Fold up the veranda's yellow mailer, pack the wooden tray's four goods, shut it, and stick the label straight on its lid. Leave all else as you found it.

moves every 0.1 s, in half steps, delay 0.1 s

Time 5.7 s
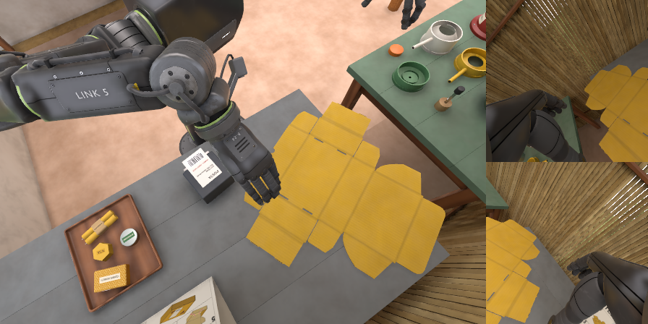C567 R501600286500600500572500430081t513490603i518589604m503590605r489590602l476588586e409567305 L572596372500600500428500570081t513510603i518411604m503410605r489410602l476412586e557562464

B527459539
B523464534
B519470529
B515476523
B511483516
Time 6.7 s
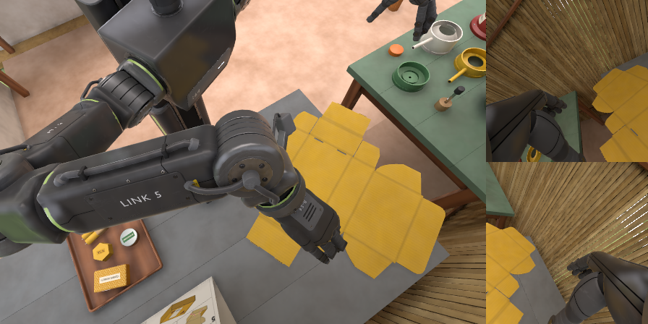C567 R519600266500600500583500444081t513490603i518589604m503590605r489590602l476588586e425567268 L574596364500600500417500556081t513510603i518411604m503410605r489410602l476412586e543562451

hold
Lt501500500
Lt517490502i501494498m500497500r500499500
Lt542465496i502486493m500488497r499493497l499498499
Lt549440481i504473482m500477492r498487494l496495497
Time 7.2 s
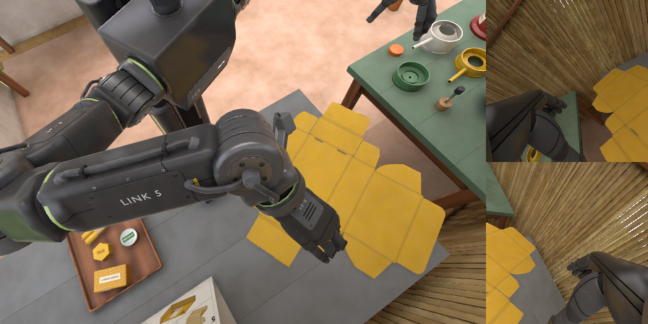C567 R519600266500600500583500444081t513490603i518589604m503590605r489590602l476588586e425567268 L574596364500600500417500556081t517509604i518410604m503410605r489410602l476412586e543562451

Lt528425465i504476482m500469485r497476486l493490492
Lt495434463m500477487r497479487l492489490
Lt481459476m500488491r498484487l494490489
Li500496495m500494494
Lt491494497m500496496r499496495
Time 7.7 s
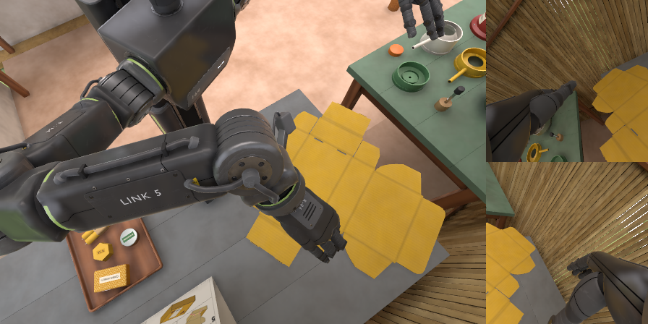C567 R519600266500600500583500444081t513490603i518589604m503590605r489590602l476588586e425567268 L574596364500600500417500556027t556419566i522385587m503376590r486383587l468401577e543562451

Ri500501500 Li500496496
Rt512508502i502507497m500504500r500501500
Rt537532499i505517491m500514497r499508497l498502499
Rt547559484i509529480m501531487r496519491l493507495
Rt531572469i509526478m501531484r493525485l487512489 Li500500499
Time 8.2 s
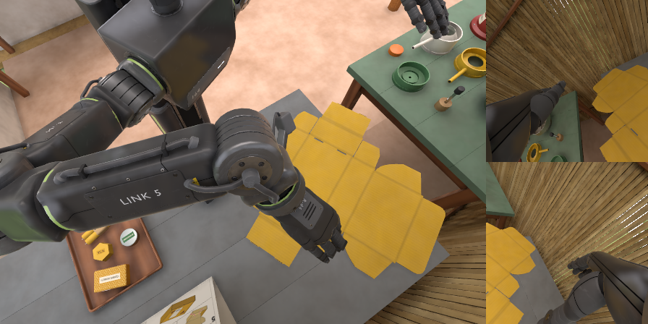C567 R519600266500600500583500444081t528499605i520595602m503595605r489592602l476588586e425567268 L574596364500600500417500556024t546413563i522381583m503372586r485379582l467399574e543562451

Rt510555471m501526480r493524481l487511488
Rt497530481i503508490m501513487r495516485l489510488
Rt496511494 Li500501500
Rt497504499i501504495l497504494 Li501497496
R492504504500494502500t499502499 L492506502500506500500
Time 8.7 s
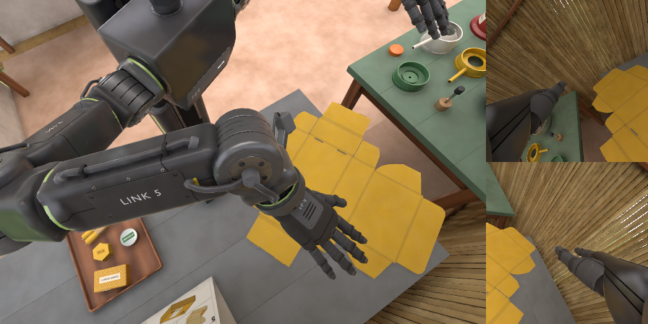C567 R519600266500600500583500444041t559572573i528620582m505631583r481624579l460602572e425567268 L574596364500600500417500556023t547413563i522383586m503372586r485379582l467399574e543562451

R472520507498474510500t499501499l499501498 L468532497504530500500
R452536511496450520500 L442562493508554502500i500497496
R438550515495436526500 L424582490512572502500
R436556515495430530500 L420592490512578504500e532556511
R436562517497428530500 L420598490512580504500
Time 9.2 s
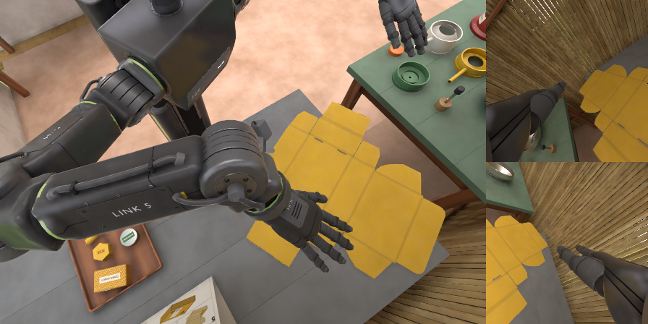C567 R512605267491600497593507464041t558574573i529623578m505631582r481624579l459602571e420572266 L567604363500600504435497576024t547413563i522382585m503372586r485379582l467398574e546567454

R436566517497428530500 L422604490512580504500
R436572517497428530500e478536490 L422614492512580504500
R436578517495428530500e482532492 L422624490512580504500
R436588517495426530500e484532492 L422638492512578506500
R436598517495428530500 L424652492510576506500
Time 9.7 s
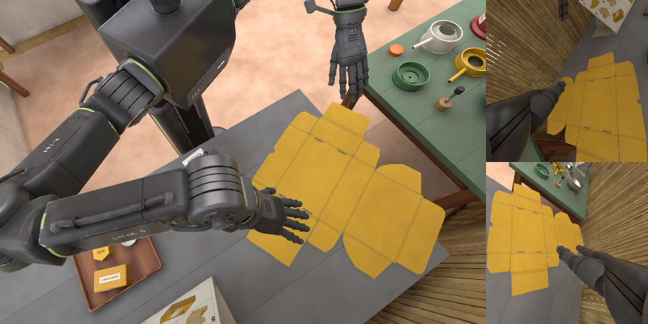C567 R498620270474595483595528516041t558573573i529623578m505631582r481624579l459602571e414580263 L550627360503599514488487598024t547413563i522382585m503372586r485379582l467398573e552577452

R436614517497430530500 L430664492510568504500e541546435
R438628517497432530500 L440672493508558504500l500500499e542554425
R444640515497440526500 L452676497506544502500e542580431
R450648513498450520500 L464678499504532502500l500499498e537598437
R462654513498464514500 L476682501500520502500e527622449
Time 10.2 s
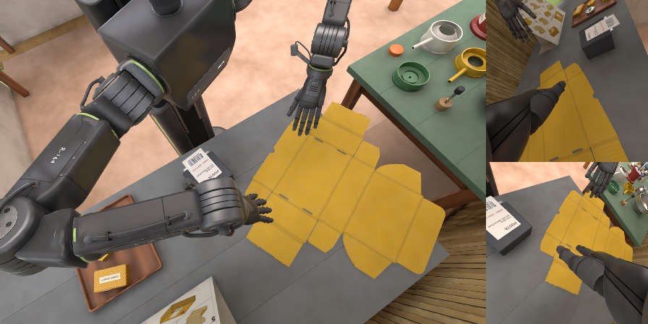C567 R484645272468588465566548558041t558573573i529623578m505631582r481624579l459602571e412589261 L537662358508598519535479591024t547413563i522382584m503372586r485379582l467399574e561588438

R472656509498474510500e520558486 L486674502e517620460
R484660506e524574485 L492642502498504500500
R490652504500494502500e524582487 L494600502i500501500
R494606504 L496562502
R496552504 L498536504i500497496
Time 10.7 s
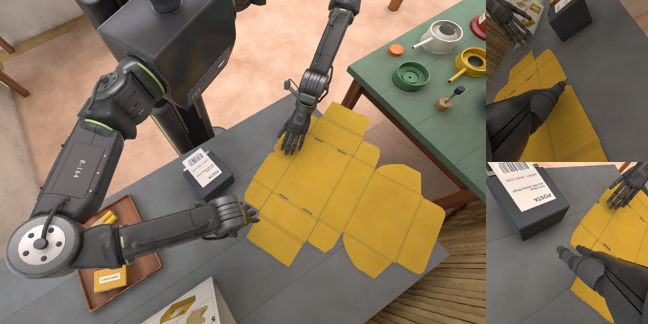C567 R479679273468584457550553568041t558573573i529623578m505631582r481624579l459602571e417602258 L534695358509598519544479588024t547413563i522382585m503372586r485379582l467399574e565609428

R500514502 Li501496495m501502502
L500518502i501497496m501502503
Li501498497m502503503r500501501
Li501499497m502503504
Lm501504506
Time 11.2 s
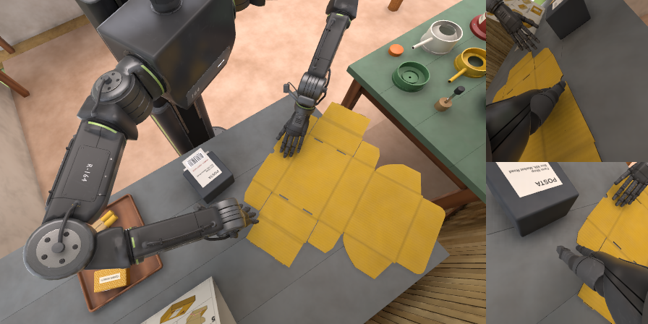C567 R479685274468585457550553568041t558573573i529623578m505631582r481624579l459602571e418606258 L534698358508599515544483588027t547413563i522380582m503367580r485378581l467398574e565612430

R500504502 Li501499497m501505507
R500524502 L498514502i501499497
R500540506 L498518502i501499497m501509510
R502536508 Li501500497m502509511r500501502
R506518512 Li501500497m502509510
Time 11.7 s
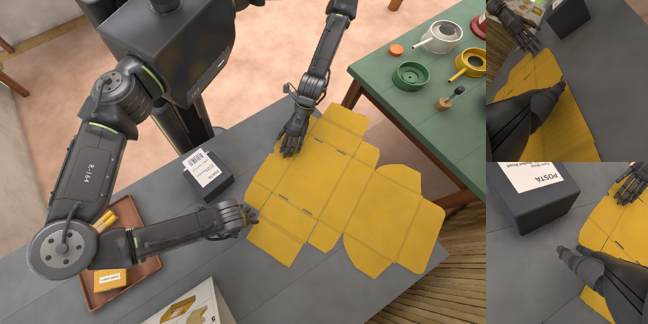C567 R479689274468585458550553568041t558573573i529623578m505631582r481624579l459602571e419607257 L534698358508599514544484589028t547413563i522379581m503367580r485378581l467398573e565612430

R508510514 L500516502r501501502
R508510514502498500500 Li501498495m502509511
R502514506512498494500m500499502 Li500498499m502510512l500500499
R496520498522498486500 Li500498500m502511513
R494520494528500481500m501503496 Li499502505
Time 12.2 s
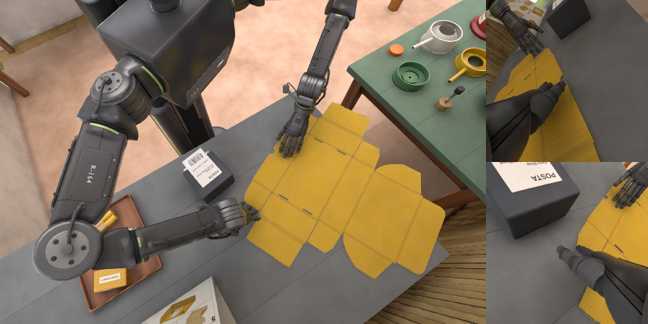C567 R480690277472588461552548571040t558573573i529623578m504629586r481624579l459602571e419608257 L534699358508599513543485589029t547413563i523377576m503367580r485377581l467398573e565613430

R496514494528500479500m502505494 Lm502513514l500500499
R500498498526500481500m502506493 Lm502513515
R506482506522500482500m502507491 Lm501514515r500502502
R516464522518500486500m502508490 Li500502502m501515516l499497497
R527454539512500490500m502508488 Lm501516516
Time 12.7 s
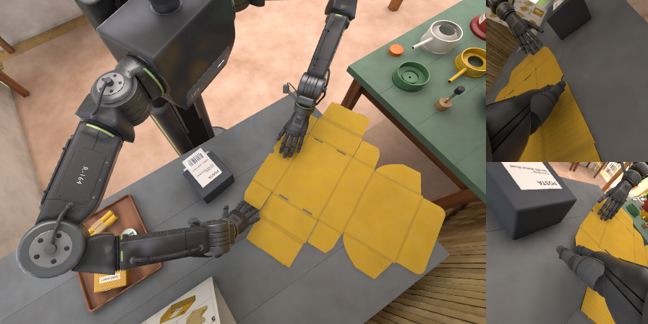C567 R480692276485597481558524578039t558573573i529623578m504627588r481624579l459602571e410610259 L534699358508599512544485589028t547413563i523378580m504367581r486378582l468400576e565613431

R539450555m501505492 Li500502502m502517517
R549456569 Li500502502l500500499
R556476583m500502497e568488485 Li499502503m502518518l500500499e503502476
R558502587m499501499e588492486 Lm502519518l500499498
R554530581m499500500 Lr500501501
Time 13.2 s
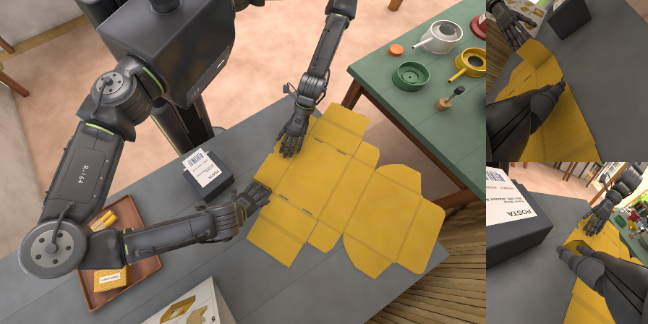C567 R489683289489598485559518579043t558573573i529623578m506635578r481624579l459603571e416608258 L534699358508599512544486589027t547413563i523380581m504368582r485378582l467398573e565613431

R545552567m499499501 L500510504i500501501m502521519
R533566549m499499502 L498480504
R521566532498500500500m499498503 L504454496m502521519
R510556518496500502500 L532448479i500499499m502520516r500499500
R502530506m499497504 L563456457r500499499
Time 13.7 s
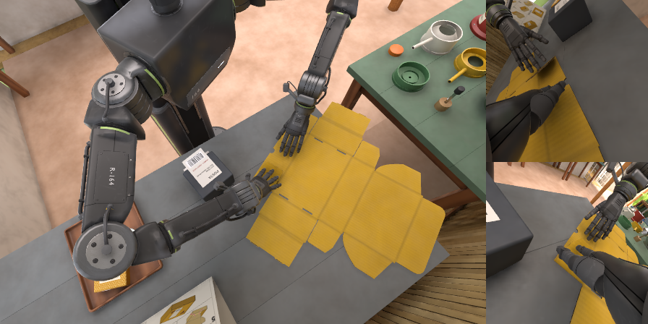C567 R498693302489598485558519579043t558573573i529623578m505635578r481624579l459603570e434612257 L534695357508599515544483588021t547413563i522381583m505379594r485379583l467397571e565611430

R494474490500500498500m500497504 L587470440m499492493
R491424474502500498500e454462495 L598480430m498483486
R497390462498500502500m500496505e452448497 L602488428m498483486
R505386450492500506500e474444501 L604494428
R517408434484500512500m500501500 L606498430
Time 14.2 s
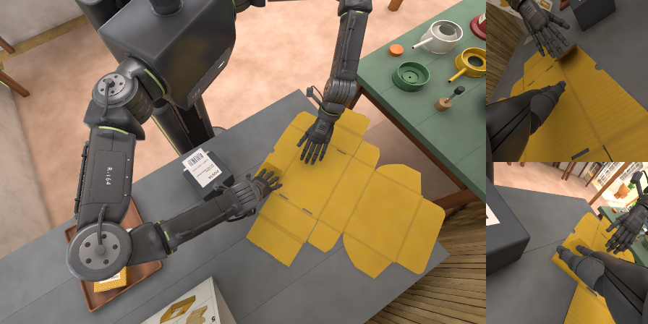C567 R498686300489598485559519579041t558573573i529623578m505631583r481624579l459603570e430609257 L551688345509598519544479587024t547413563i522380582m504375589r485378582l467397571e566607422

R528438415480500518500 L608504430e493530434
R536468399478500520500e542472503 L606508430
R543488385476500519500m500500499 L597516434
R547500379478502518500 L571536452
R553504377480502514500 L543550471
